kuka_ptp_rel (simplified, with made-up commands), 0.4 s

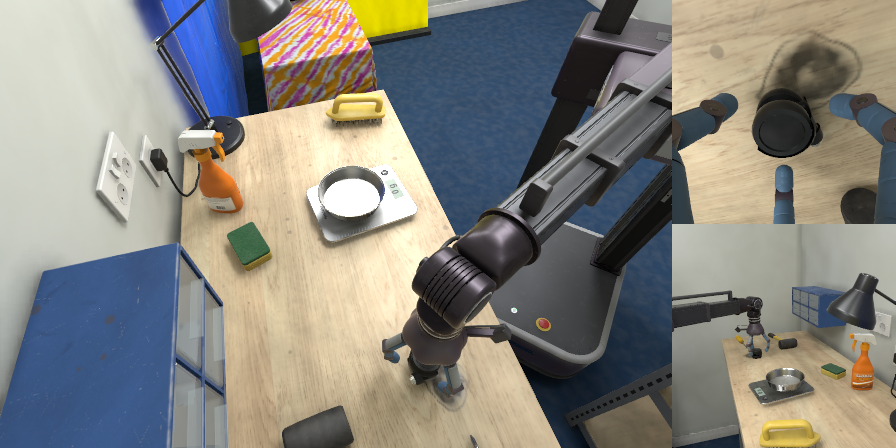R joints 17 136 136 0 -89 -17, 736 -213 42, 2 0 -100, 100 -1 2, 84, tips 0 -50 147, 43 25 146, -43 25 147. Torso joints 668. Camera 958 -187 693, -47 -38 -80, -54 84 -8

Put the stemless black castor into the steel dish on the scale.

GRIP(82.7)
SET_thumb({thumb_x 0.0, thumb_y 1.9, thumb_z 0.0})
SET_index({index_x -1.5, index_y -0.9, index_z 0.0})
SET_middle({middle_x 1.8, middle_y -0.7, middle_z 0.0})
SET_torso({t1 -4.0})
